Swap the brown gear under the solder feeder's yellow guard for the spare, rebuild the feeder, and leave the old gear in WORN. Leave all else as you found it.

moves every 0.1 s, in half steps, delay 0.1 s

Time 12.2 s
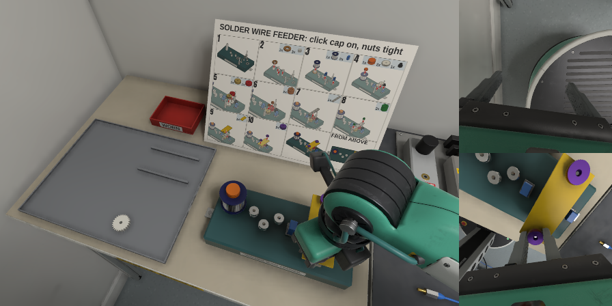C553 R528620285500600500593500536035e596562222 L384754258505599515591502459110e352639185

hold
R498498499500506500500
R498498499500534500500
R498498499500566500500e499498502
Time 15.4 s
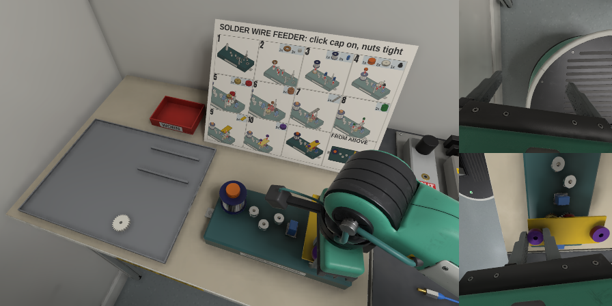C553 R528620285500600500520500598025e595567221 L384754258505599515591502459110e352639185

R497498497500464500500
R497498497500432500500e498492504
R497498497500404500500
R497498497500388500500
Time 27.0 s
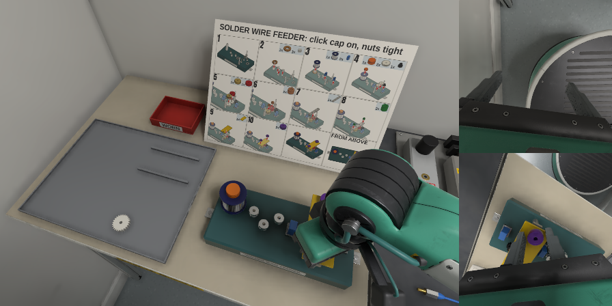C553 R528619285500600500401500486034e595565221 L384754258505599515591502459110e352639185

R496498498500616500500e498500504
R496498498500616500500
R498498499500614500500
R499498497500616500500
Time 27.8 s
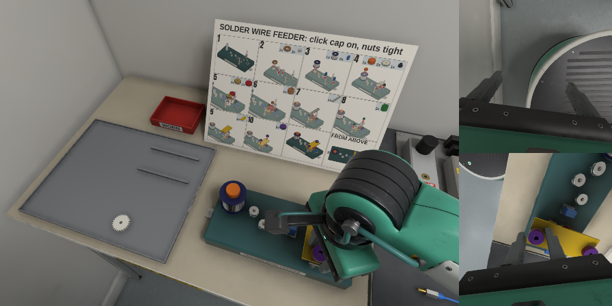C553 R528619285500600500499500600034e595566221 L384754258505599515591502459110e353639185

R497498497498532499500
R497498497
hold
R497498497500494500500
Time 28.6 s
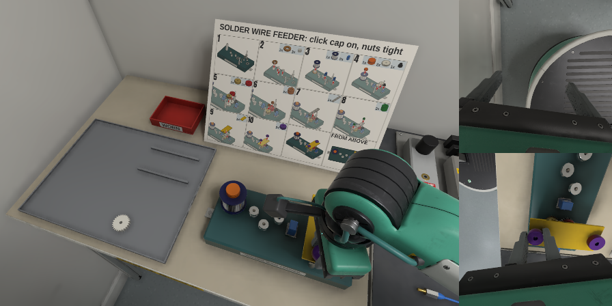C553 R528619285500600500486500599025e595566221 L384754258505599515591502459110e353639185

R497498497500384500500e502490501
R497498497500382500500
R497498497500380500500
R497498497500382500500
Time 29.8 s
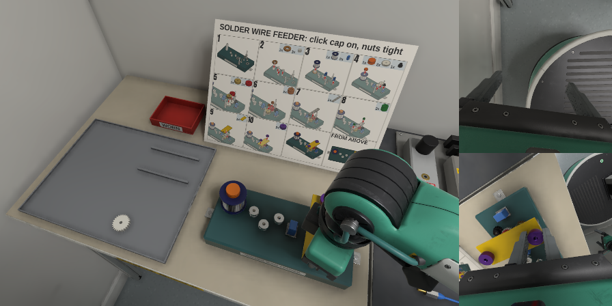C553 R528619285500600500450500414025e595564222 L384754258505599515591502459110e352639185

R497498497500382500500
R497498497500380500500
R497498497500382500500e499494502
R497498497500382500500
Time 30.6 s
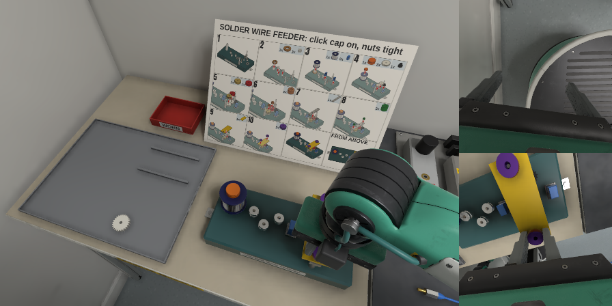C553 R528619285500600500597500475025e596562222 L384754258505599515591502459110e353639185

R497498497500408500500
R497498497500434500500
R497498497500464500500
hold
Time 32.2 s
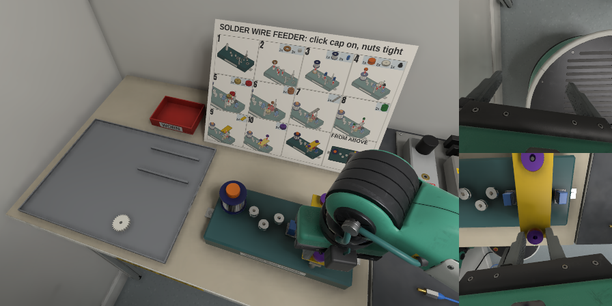C553 R528619285500600500592500462034e596562222 L384754258505599515591502459110e353639185

R496498498500616500500
R496498498500616500500
R498498499500616500500
R499498497500616500500e500496500
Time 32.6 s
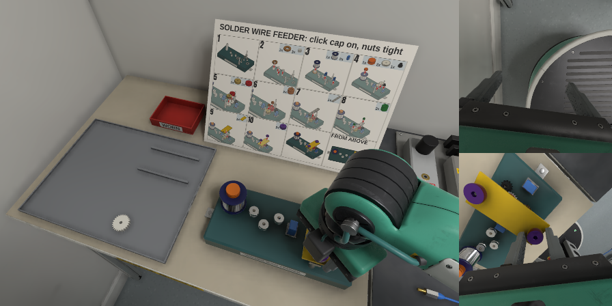C553 R528619285500600500530500405034e596564221 L384754258505599515591502459110e353639185

R499498497500616500500
R498498499500616500500
R498498499500616500500
R498498499500616500500
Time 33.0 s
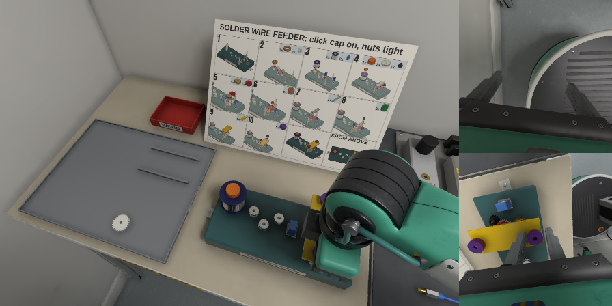C553 R528619285500600500447500415034e596564221 L384754258505599515591502459110e352639185

R496498498500616500500
R496498498500616500500e499500502
R498498499501616498500
R499498497501614498500
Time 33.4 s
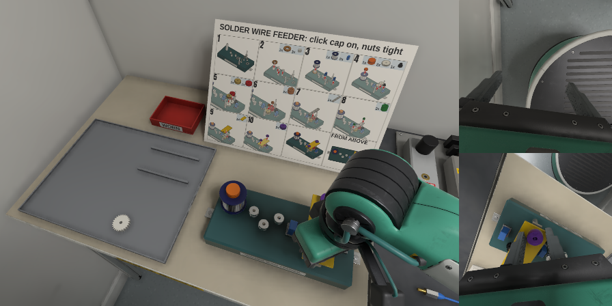C553 R528619285500600500401500486034e595565221 L384754258505599515591502459110e352639185

R497498497500614500500
R496498498500618500500e498502504
R498498499500616500500
R498498499500616500500
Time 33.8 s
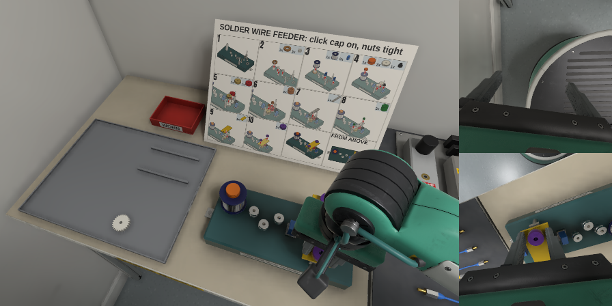C553 R528619285500600500418500558034e595565221 L384754258505599515591502459110e353639185

R499498497500614500500
R498498499500610500500e499502502
R498498499500590500500
R496498498500562500466
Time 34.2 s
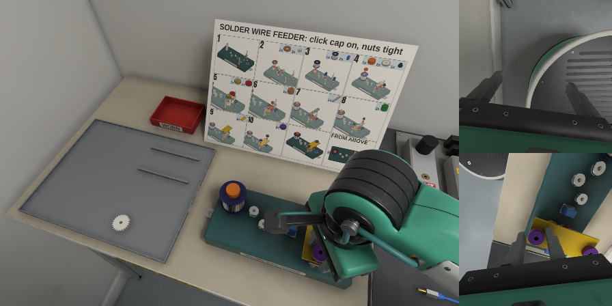C553 R528619285500600500498500600034e595566221 L384754258505599515591502459110e353639185

R497498497500534500500
hold
hold
R497498497500492500500
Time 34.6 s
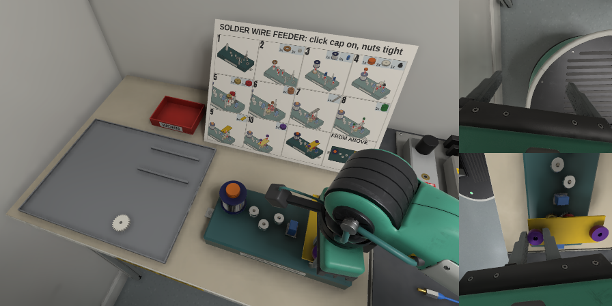C553 R528619285500600500520500598025e595567221 L384754258505599515591502459110e353639185

R497498497498464499500
R497498497498432499500
R497498497500406500500e503490499
R497498497500390500500
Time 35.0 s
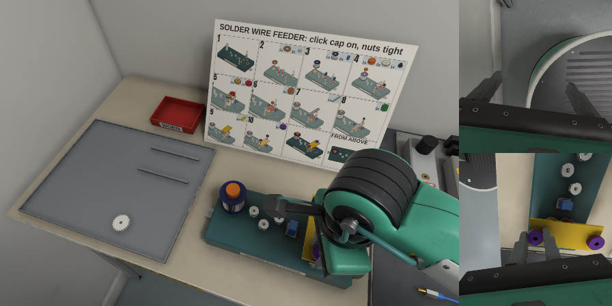C553 R528619285500600500486500599025e595566221 L384754258505599515591502459110e353639185

R497496497500382500500
R497496497500382500500
R497496497500382500500
R497496497500382500500
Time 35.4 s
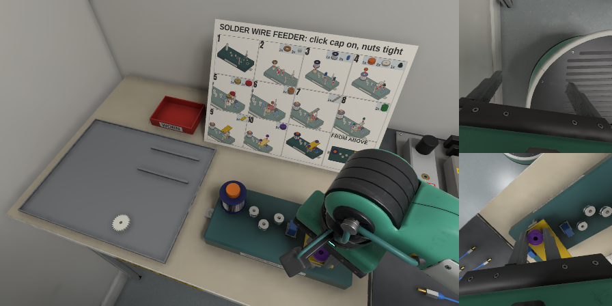C553 R528619285500600500416500555025e595565221 L384754258505599515591502459110e353639185

R497496497500384500500e498492504
R497496497500382500500
R497496497500382500500
R497496497500382500500
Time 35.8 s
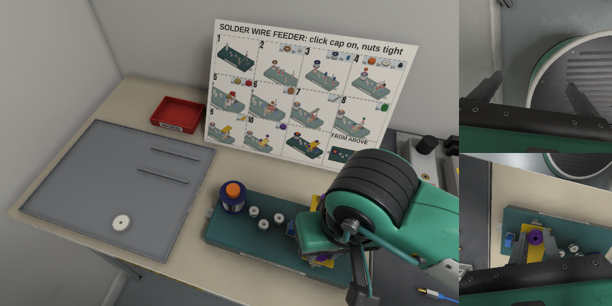C553 R528619285500600500404500472025e595564221 L384754258505599515591502459110e353639185

R497496497500382500500
R497496497500384500500e502490501
R497496497500382500500
R497496497500382500500
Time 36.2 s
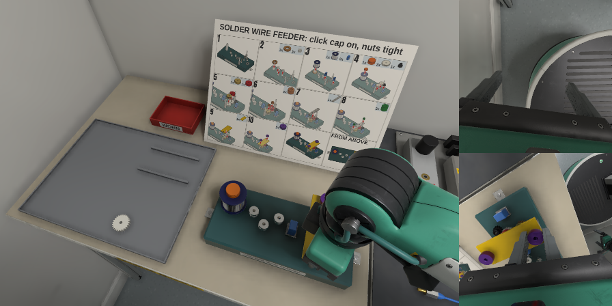C553 R528619285500600500460500409025e596563222 L384754258505599515591502459110e353639185

R497494497500382500500
R497494497500384500500
R497494497500384500500e502490501
R497494497500382500500
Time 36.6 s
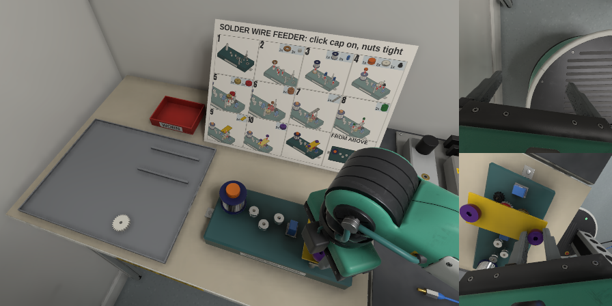C553 R528619285500600500543500410025e596563222 L384754258505599515591502459110e352639185

R497494497500382500500
R497494497500382500500
R497494497500382500500
R497496497500386500500
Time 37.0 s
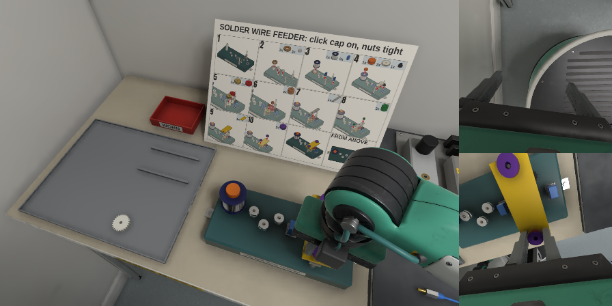C553 R528618285500600500597500476025e596562222 L384754258505599515591502459110e352639185

R497498497500410500500
R497498497500438500500e499492502
R497498497498466499500
hold
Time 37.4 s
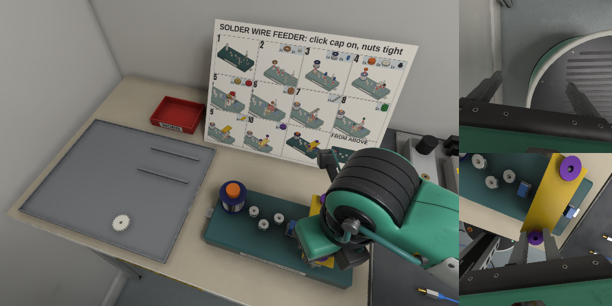C553 R528618285500600500594500534025e596561222 L384754258505599515591502459110e353639185

hold
R497486497
R492476499500502500500
R466466514500510500500
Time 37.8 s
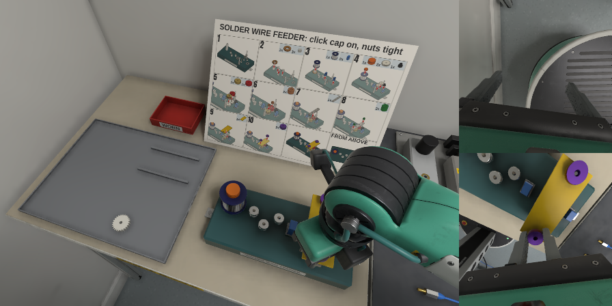C553 R528617285500600500593500536025e596561222 L384754258505599515591502459110e353639185

R436462534500520500500
R407472550500524500500
R392486556500522500500
R384492558500522500500e431506633
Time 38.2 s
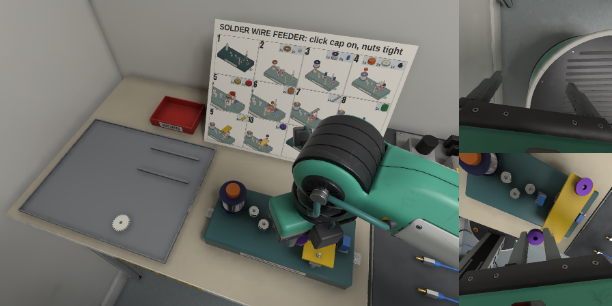C553 R516611291500600500597500524025e591561238 L384754258505599515591502459110e353639185

R384496558502524501500e424506622
R384498558502524501500e414506616
R384500558502522501500
R384500558502522501500
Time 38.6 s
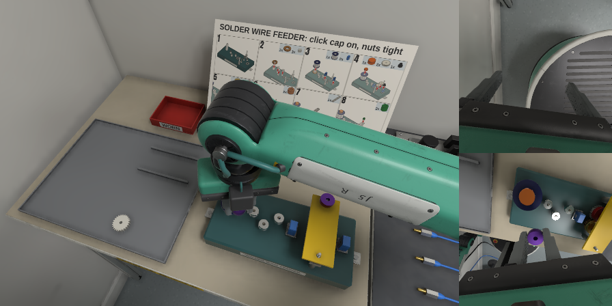C553 R488610306501600499600499505025e569563271 L384754258505599515591502459110e352639185

R387506556502522501500
R392526556502522501500
R400552551502524501500
R425582538502524501500
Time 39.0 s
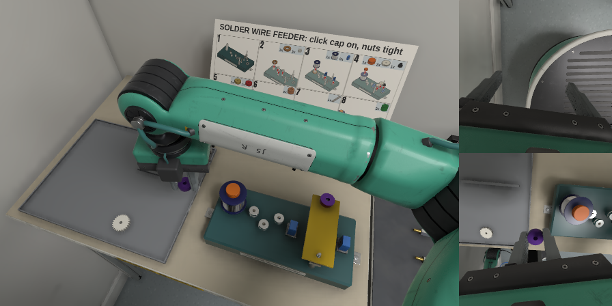C553 R464614318501600499599499488025e547567287 L384754258505599515591502459110e352639185

R450604525502522501500
R476602511502522501500
R492586503502522501500
R503560499
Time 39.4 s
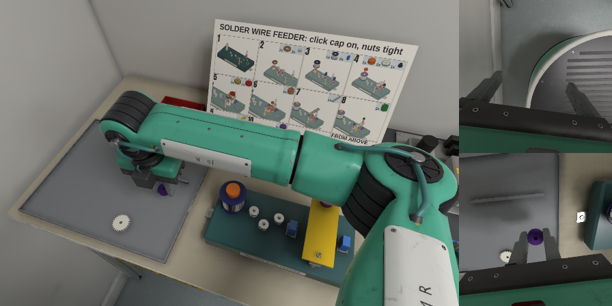C553 R454635323501600499596499471025e539578288 L384754258505599515591502459110e352639185

R503536497501504503500
R503520497
R501512498
hold
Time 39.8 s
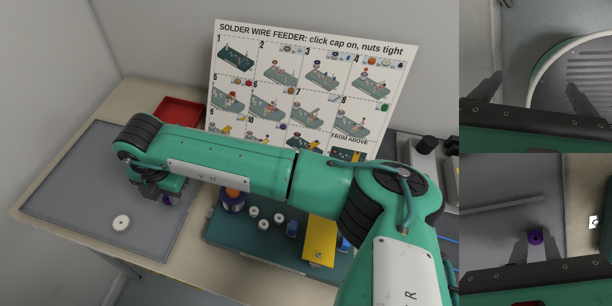C553 R454642323500600499595500467025e540581287 L384754258505599515591502459110e352639185

hold
R501498498
hold
hold
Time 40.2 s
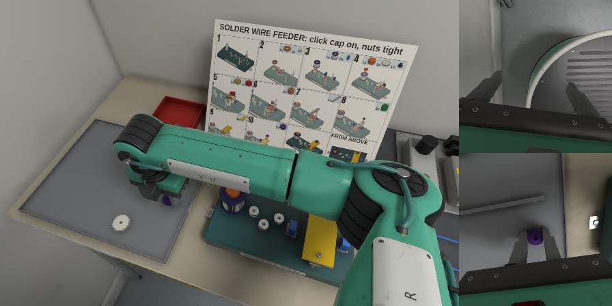C553 R454642323500600499595500468025e540581287 L384754258505599515591502459110e352639185

hold
R501498498500500500515
hold
hold
hold
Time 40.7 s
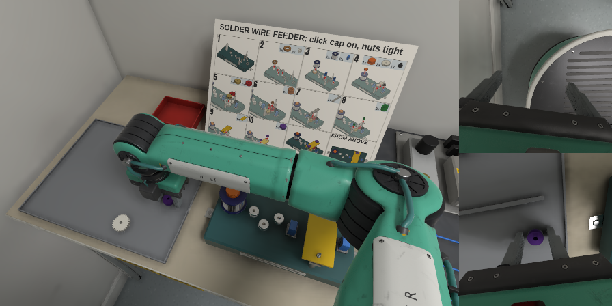C553 R454642323500600499595500468040e540581287 L384754258505599515591502459110e352639185

R500492500
R500476500
R501460498501516498503
R501446498501558498500
R503436497500592500500
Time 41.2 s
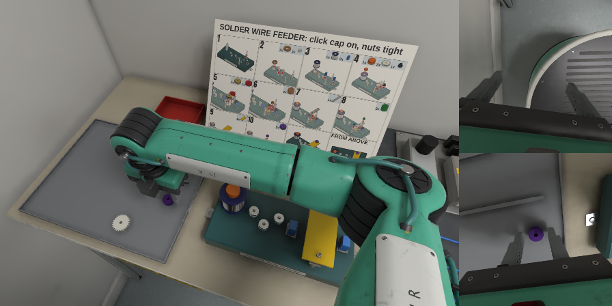C553 R454636323501600500591499458043e540578288 L384754258505599515591502459110e352639185

R512426497500602500500
R526420494500606500500
R541424491500606500500
R555434488500606500500
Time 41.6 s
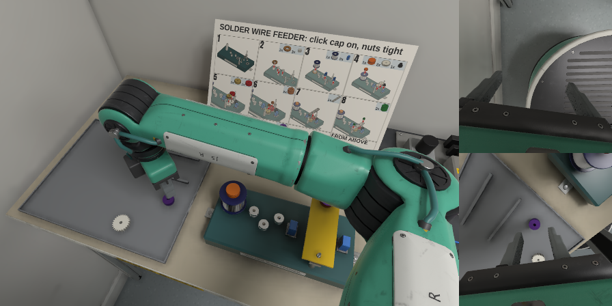C553 R458620323500600500536500407043e544574287 L384754258505599515591502459110e352639185

R568450488500606500500
R578464485500608500500e568470463
R585480484500608500500e571472456
R588490483500606500500e569486449
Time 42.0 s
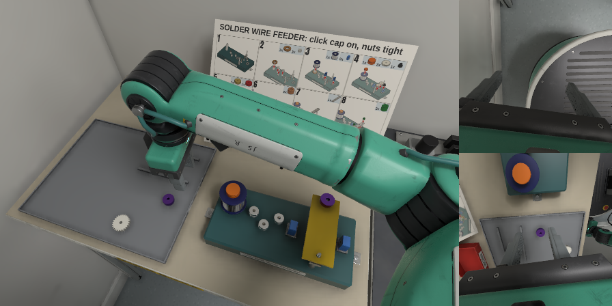C553 R473611320500600500458500409043e558570279 L384754258505599515591502459110e352639185

R586498482500604500500
R585498484498606499500
R585498484498606499500
R588498483500606500500
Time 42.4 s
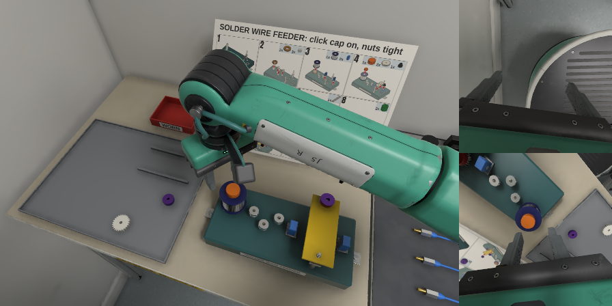C553 R490610317500600500410500457043e568570270 L384754258505599515591502459110e352639185

R588498483501606498500
R585498484499604497500
R585500484498604499500
R585500484500606500500
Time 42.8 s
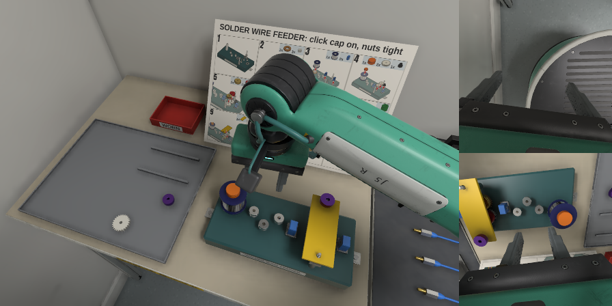C553 R511610314500600500410500543043e582571253 L384754258505599515591502459110e352639185

R586502482500606500500
R581504484501606498500e533492438
R571510487501606498500e524492449
R555514488500606500500e518498458
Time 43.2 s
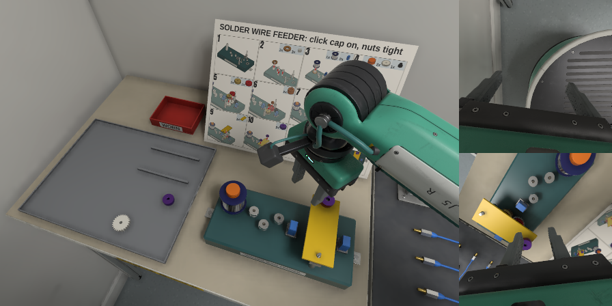C553 R527611311500600500458500591043e588570242 L384754258505599515591502459110e352639185

R535516493500606500500
R517512496500590500500
R505506498501550498500
hold
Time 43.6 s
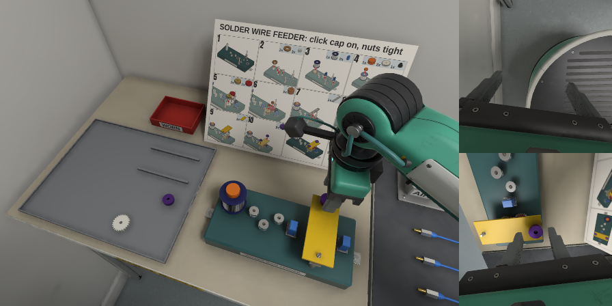C553 R536615309500600500536500593043e591571235 L384754258505599515591502459110e352639185

hold
R494506498
R494518498
R494522498
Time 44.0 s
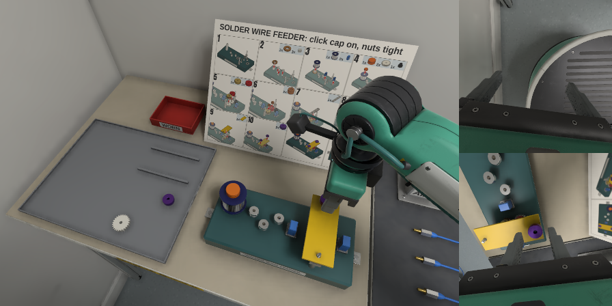C553 R536616309500600500537500593043e591571235 L384754258505599515591502459110e352639185

R496520498
R498512499
hold
hold
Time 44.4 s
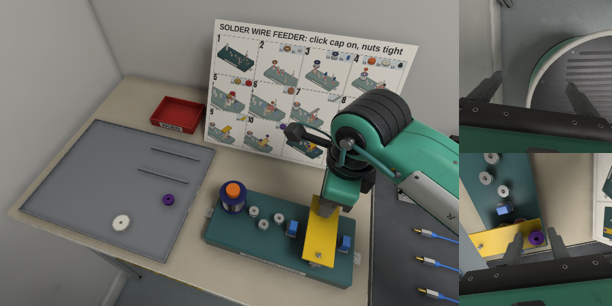C553 R536620309500600500537500593043e590573235 L384754258505599515591502459110e352639185

R497498497499500502460
R497498497499500502460
R498498499500500500463
hold
